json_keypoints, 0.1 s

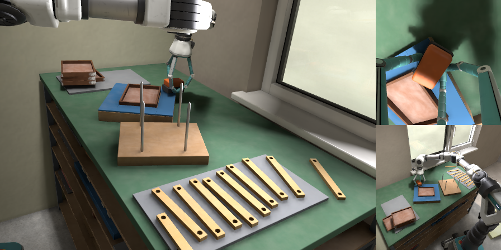R 451 -642 856, 7 8 -99, -92 -38 -9, 36, tips 0 -42 199, 5 15 194, -5 15 194. Base. Camera -731 -482 1290, 88 -17 -44, -15 -99 8
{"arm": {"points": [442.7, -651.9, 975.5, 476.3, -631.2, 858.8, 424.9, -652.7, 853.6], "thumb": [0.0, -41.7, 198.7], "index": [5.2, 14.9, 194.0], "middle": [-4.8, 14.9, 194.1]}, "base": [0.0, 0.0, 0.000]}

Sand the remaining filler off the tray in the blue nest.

{"arm": {"points": [414.6, -648.1, 976.8, 441.8, -630.8, 859.4, 403.9, -646.6, 855.6], "thumb": [0.0, -8.5, 190.7], "index": [-8.6, -5.1, 185.2], "middle": [9.3, -5.2, 185.3]}, "base": [0.1, -0.1, -0.001]}
